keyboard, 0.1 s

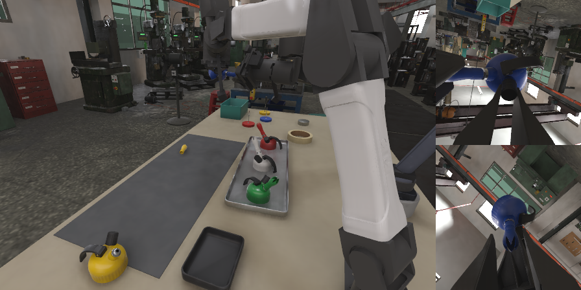R 64 97 725, -78 -1 63, -38 80 -46, 36. L -3 81 731, 1 26 97, -100 -1 1, 18. Camera 363, 0 43 90, 100 -1 0

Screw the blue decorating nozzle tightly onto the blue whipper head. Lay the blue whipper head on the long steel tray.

R> f1 i10 l8 L> x10
